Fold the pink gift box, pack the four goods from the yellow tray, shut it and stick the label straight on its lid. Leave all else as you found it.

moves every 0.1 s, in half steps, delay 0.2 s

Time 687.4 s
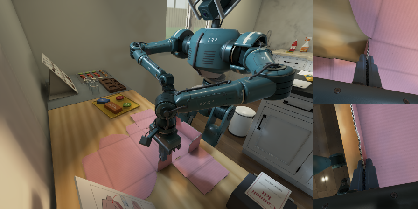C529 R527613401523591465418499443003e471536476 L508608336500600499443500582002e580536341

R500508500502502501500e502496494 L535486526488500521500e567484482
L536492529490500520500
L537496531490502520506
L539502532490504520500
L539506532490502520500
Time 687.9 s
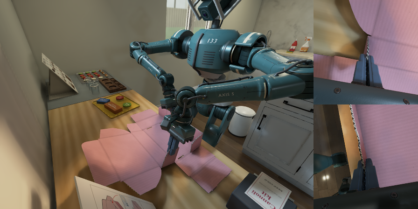C529 R528613401525591466419500442003e471536476 L515604340480597484441502581003e596532337

L537514531491502518500
L537520531489502517500
L536526529489502517500
L534532528489504517500
L531538525489504517500
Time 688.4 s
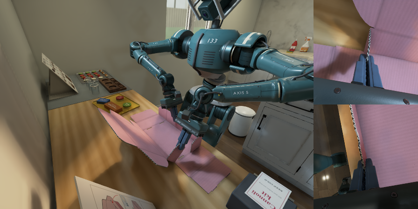C529 R528613401525591466419500442003e471536476 L524605346462588471441501581003e610534336

L526540523490500515500
L507532515494488511500
L488524510501476503500e451518499
L479522505504470500500
L482528504505470498500
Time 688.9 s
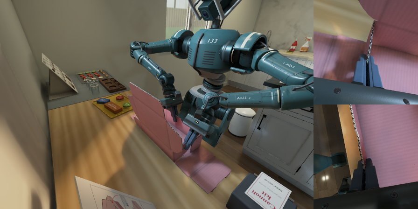C529 R528613401524591466418500442003e471536476 L529610351451577459437501577003e616541337

L489538500503478497500
R499508502 L491542496503486499506
L496546492
L499544491
L501536492
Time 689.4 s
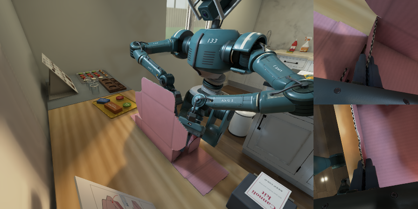C529 R527613400522591465417498444003e471536475 L526616353460578453424500565003e604546338

hold
hold
hold
hold
hold
R499502497500500500500
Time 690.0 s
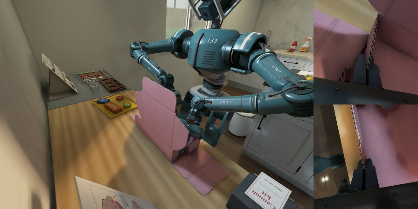C529 R526613400523591465417499444003e471536475 L526618353461579453424501565003e603547338

hold
hold
hold
R499502497
hold
hold
hold
R499502497500500500511 L501528492499498504490
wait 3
R496492500502500501505 L502526494
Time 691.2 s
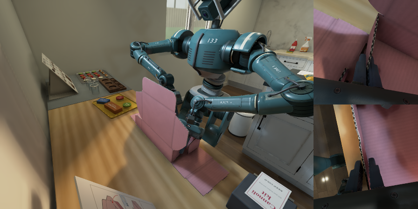C529 R527613400523591465417499444014e471536475 L525618353461580453424501565002e603547338

R492456516503498499500 L501524496
R486426531503502499500 L503520499
R484436537504514495500 L502520501
R486466537508528490496
R487488536511534487500e488488536
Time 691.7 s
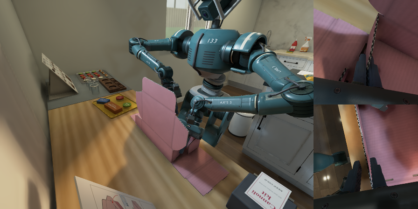C529 R525603405523591466416500445019e469531480 L525618353461580454424501565002e603547338

R485498533511536487497e489490534
R486502531511536487500
R488504532511536487500
R490504533509536486500
R488502532509536486496
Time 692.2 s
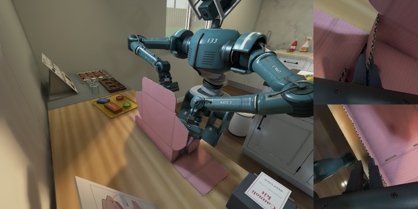C529 R521600414522592467404513474011e466527489 L525618353461580454424501565002e603547338

R488502532511536487500
R488504532511536487500
R487508534511538487500
R485520533511534489500
R483556528507524492500e499528525
